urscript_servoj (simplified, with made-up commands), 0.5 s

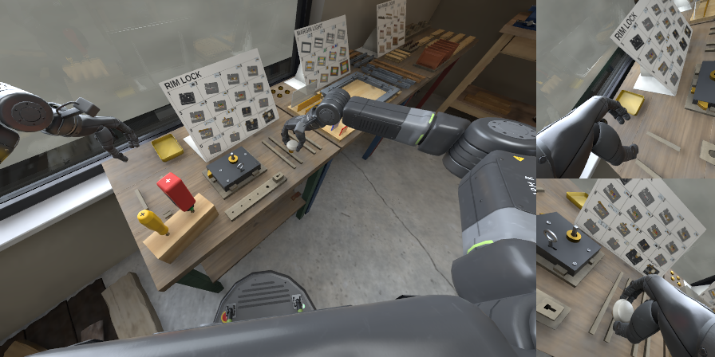R joints 87 43 -92 90 75 -48 17, 576 -157 88, -2 -1 -100, 82 56 -2, 37, tips 15 19 124, 24 71 125, 6 72 125, -10 43 56, -22 42 51. L joints 66 67 -51 100 73 -72 28, 517 354 173, -9 -12 -99, -100 5 8, 46, tips 15 -17 124, 23 -77 125, 6 -77 126, -10 -40 66, -22 -39 59. Torso joints 260. Base. Head -7 51. Camera 101 -8 559, 57 -7 -82, -11 -99 1
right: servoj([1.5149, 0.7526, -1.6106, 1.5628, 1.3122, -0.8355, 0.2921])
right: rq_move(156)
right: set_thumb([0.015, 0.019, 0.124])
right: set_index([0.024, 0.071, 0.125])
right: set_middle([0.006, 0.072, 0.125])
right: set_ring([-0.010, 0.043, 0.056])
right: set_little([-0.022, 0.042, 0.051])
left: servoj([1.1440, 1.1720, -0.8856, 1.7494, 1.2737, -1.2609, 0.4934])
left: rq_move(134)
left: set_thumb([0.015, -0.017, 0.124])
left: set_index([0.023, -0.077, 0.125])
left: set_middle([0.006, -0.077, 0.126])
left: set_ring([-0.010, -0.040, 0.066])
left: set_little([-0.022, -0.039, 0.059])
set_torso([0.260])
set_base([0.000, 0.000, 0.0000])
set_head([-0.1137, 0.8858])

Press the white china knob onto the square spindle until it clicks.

right: servoj([1.6165, 0.4642, -1.6233, 1.5284, 1.2493, -0.9998, 0.5618])
right: rq_move(195)
right: set_thumb([0.018, 0.054, 0.112])
right: set_index([0.022, 0.055, 0.121])
right: set_middle([0.006, 0.054, 0.119])
right: set_ring([-0.011, 0.043, 0.056])
right: set_little([-0.021, 0.041, 0.051])
left: servoj([1.1452, 1.1729, -0.8848, 1.7504, 1.2749, -1.2618, 0.4936])
left: set_ring([-0.010, -0.041, 0.066])
left: set_little([-0.021, -0.040, 0.059])
set_base([0.000, 0.000, -0.0003])
